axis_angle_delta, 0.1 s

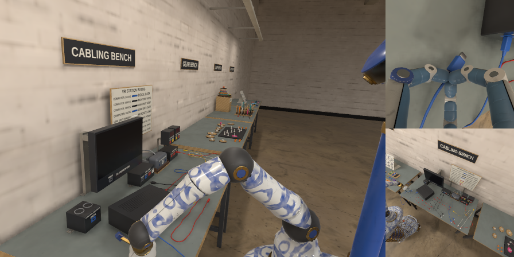R 560 126 35, 25 -48 -84, -58 -77 27, 1, tips 0 -9 133, 6 3 131, -7 6 134. Base. Camera 206 747 702, 29 -92 -24, -95 -32 6

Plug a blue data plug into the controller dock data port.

position: 0.1 0.0 0.6; rotation: -0.05 0.01 1.00 0.5; gripper: 0.0; thumb: 0.0 0.7 -0.5; index: -0.6 -0.3 -0.4; middle: 0.9 -0.6 -0.7
base: 0.0 0.0 0.0
